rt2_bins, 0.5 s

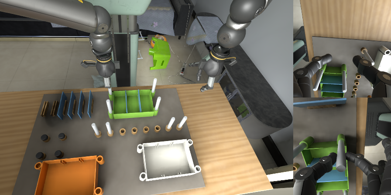R 311 -65 904, -1 -1 -100, -100 0 1, 11, tips 0 -17 145, 23 78 145, 0 12 146, -23 79 145. L 400 339 985, -1 0 -100, 100 0 -1, 38, tips 0 29 145, 23 -103 129, 0 -27 147, -23 -103 129. Base. Camera 778 10 1458, -55 14 -82, 12 99 9

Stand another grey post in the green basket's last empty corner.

0 128 128 122 128 128 128 255 128 119 131 128 128 128 128 140 133 128 128 128 128 128 128 128 128 128 177 128 128 128 128 128 128 128 128 128 128 128 128 128 128 128
